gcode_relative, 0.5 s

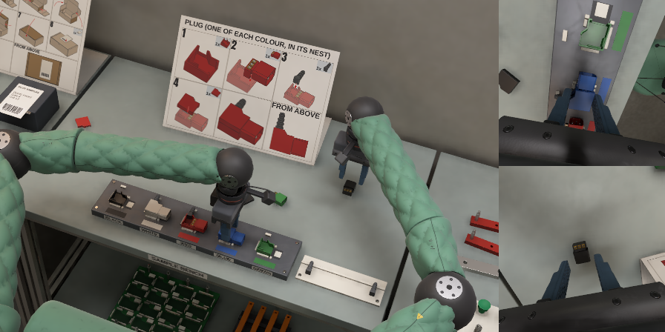R 973 -212 48, 0 0 -100, 2 100 0, 40. L 694 4 52, 0 0 -100, -100 3 0, 35. Base. Camera -426 -402 1532, 65 21 -73, 36 -93 5

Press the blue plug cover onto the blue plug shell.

T1 G91 G1 X-0.3 Y0.2 Z0.4
T2 G91 G1 X0.4 Y-0.8 Z-9.9 A0.0 B0.0 C0.0 S22.9
